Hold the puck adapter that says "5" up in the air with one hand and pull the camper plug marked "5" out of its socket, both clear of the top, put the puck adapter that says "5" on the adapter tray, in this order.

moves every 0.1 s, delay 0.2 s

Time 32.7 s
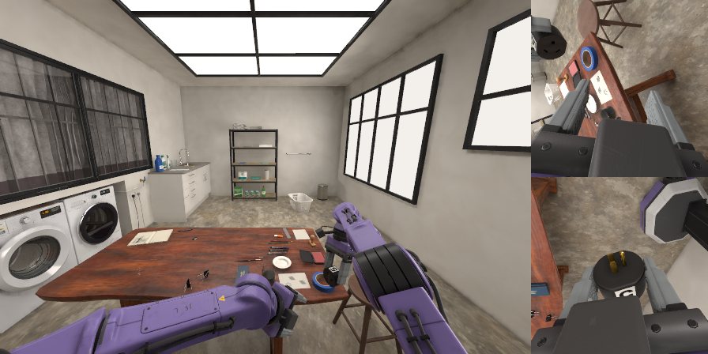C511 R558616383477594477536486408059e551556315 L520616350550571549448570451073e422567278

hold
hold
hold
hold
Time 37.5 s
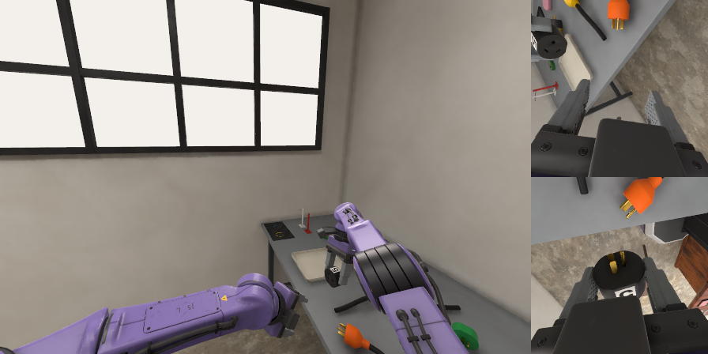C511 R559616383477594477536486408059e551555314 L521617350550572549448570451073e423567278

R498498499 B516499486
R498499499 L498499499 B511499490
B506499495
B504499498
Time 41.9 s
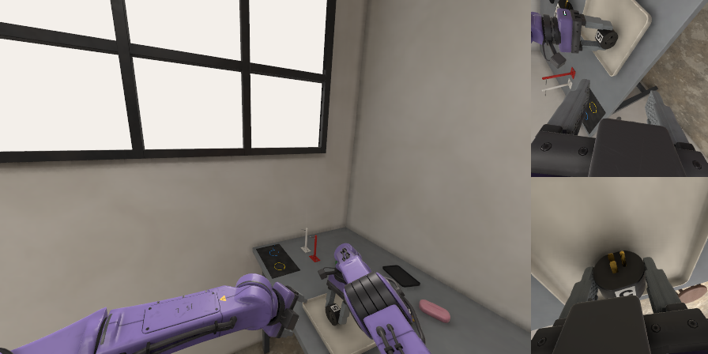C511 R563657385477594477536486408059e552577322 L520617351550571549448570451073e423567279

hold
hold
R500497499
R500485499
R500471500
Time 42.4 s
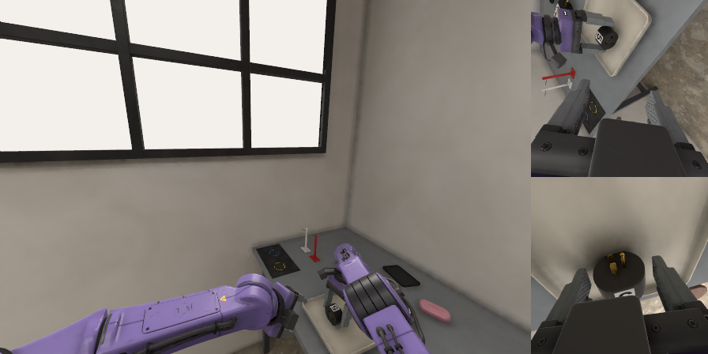C511 R563658385477594477536486408080e552577322 L520617350550571549448570451073e423567279

R500454500
R500444500
R500447499e500474493
R500459499
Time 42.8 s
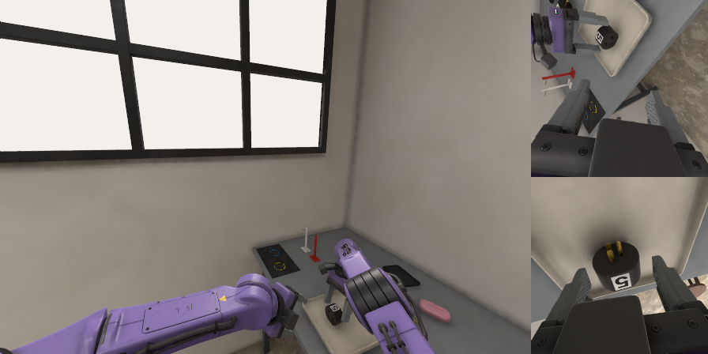C511 R563653384477594477536486408080e552573321 L520617350550571549448570451073e422567278

R500476499
R500488500
hold
hold
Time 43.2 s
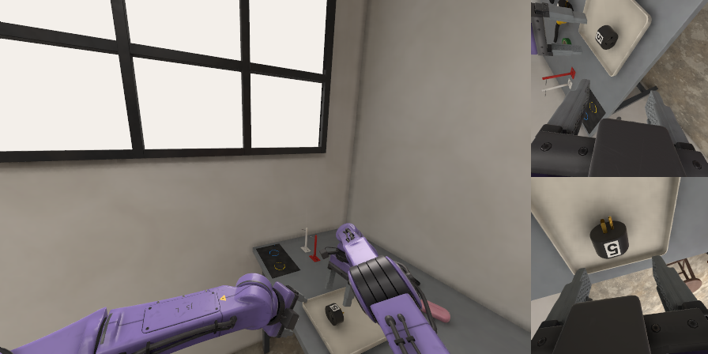C511 R563636385477595477536486408080e552565319 L520616350550571549448570451073e423567279

hold
hold
hold
hold
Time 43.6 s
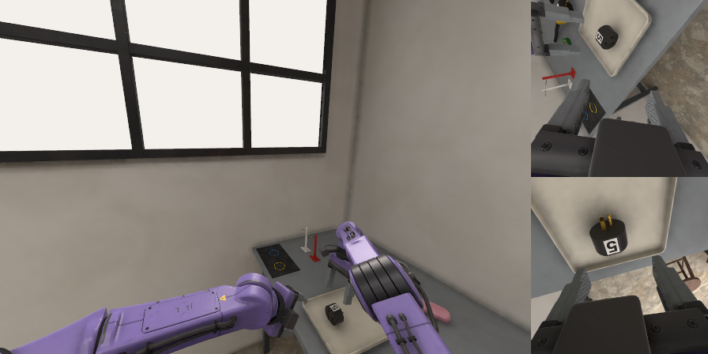C511 R563635384477594477536486408080e552565319 L520616350550571549448570451073e422567279

hold
hold
hold
hold
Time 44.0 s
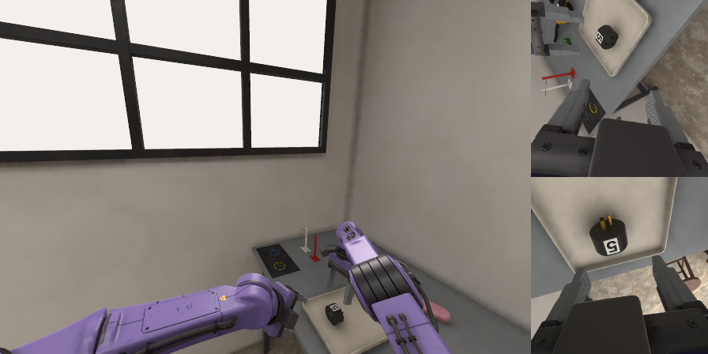C511 R563635384477594477536486408080e552565319 L520616350550571549448570451073e422567279

hold
hold
hold
hold
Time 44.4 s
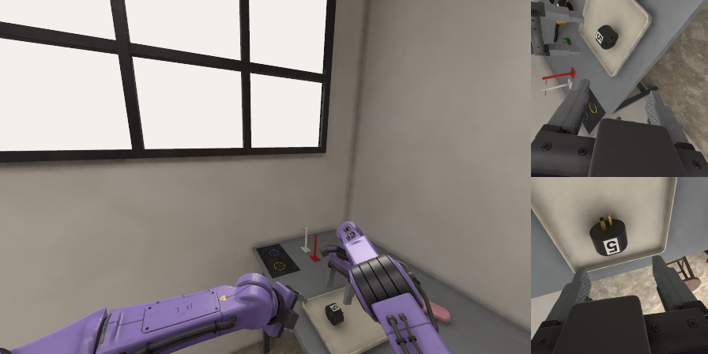C511 R563635384477594477536486408080e552565319 L520616350550571549448570451073e422567279

done
